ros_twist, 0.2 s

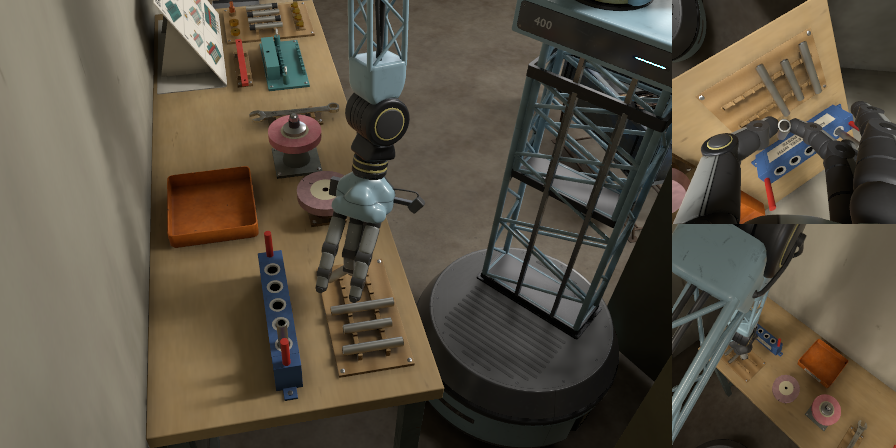R 639 -97 984, 30 12 -95, 88 36 32, 11, tips 0 -19 175, 30 96 176, 0 15 178, -30 96 176. Camera 1247 427 1884, -51 -48 -71, -68 73 -1

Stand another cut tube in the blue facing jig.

twist: {linear: {x: 0.134, y: -0.015, z: 0.065}, angular: {x: 0.70, y: 0.25, z: -0.48}}
gripper: {position: 0.000}
thumb: {thumb_x: 0.000, thumb_y: 0.000, thumb_z: 0.000}
index: {index_x: 0.000, index_y: 0.000, index_z: 0.000}
middle: {middle_x: 0.000, middle_y: 0.000, middle_z: 0.000}
ring: {ring_x: 0.000, ring_y: 0.000, ring_z: 0.000}
